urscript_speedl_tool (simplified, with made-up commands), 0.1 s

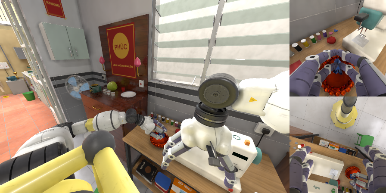R 202 428 253, 0 100 0, -97 0 26, 202, tips 30 -117 235, 29 116 235, -29 116 235, -29 -116 235. L 158 635 656, 77 62 15, 20 0 -98, 0, tips 29 7 235, 29 -11 235, -29 -10 235, -29 15 235. Camera 1500, 0 41 91, 100 0 0

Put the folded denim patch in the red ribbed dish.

right: speedl(in_tool([0.000, 0.000, 0.000, 0.00, 0.00, 0.00]), a=5)
right: rq_move(0)
right: set_thumb([0.000, 0.000, 0.000])
right: set_index([0.000, 0.000, 0.000])
right: set_middle([0.000, 0.000, 0.000])
right: set_ring([0.000, 0.000, 0.000])
left: speedl(in_tool([-0.062, -0.001, 0.048, 0.00, 0.00, 0.00]), a=5)
left: rq_move(255)
left: set_thumb([0.000, 0.000, 0.000])
left: set_index([0.000, 0.000, 0.000])
left: set_middle([0.000, 0.000, 0.000])
left: set_ring([0.000, 0.000, 0.000])
